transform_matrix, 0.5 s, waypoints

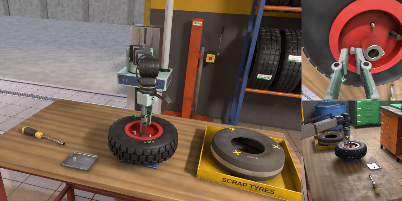R 793 241 136, 0 0 -100, 92 -38 0, 14. Base. Camera 1614 427 586, -90 -19 -39, -23 97 5
matrix: 0.384 0.923 -0.003 0.793 0.923 -0.384 0.001 0.241 0.000 -0.003 -1.000 0.136; gripper: 0.014
base: 0.000 0.000 0.000

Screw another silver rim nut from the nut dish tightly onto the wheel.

matrix: -0.767 0.641 0.000 0.795 0.641 0.767 0.001 0.241 0.001 0.001 -1.000 0.134
